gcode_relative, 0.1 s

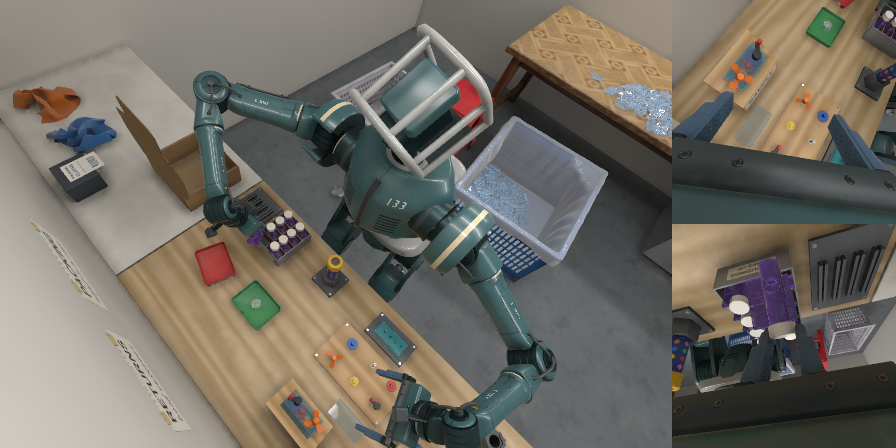R 307 -239 163, -47 -1 -88, -1 -100 1, 26. L 423 316 249, 23 -62 -74, -94 -35 0, 110. Base. Camera 576 217 1098, -41 -28 -87, -71 70 11

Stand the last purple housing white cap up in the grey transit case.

T1 G91 G1 X-0.9 Y0.0 Z-1.5 A0.1 B2.8 C-0.3 S0.2
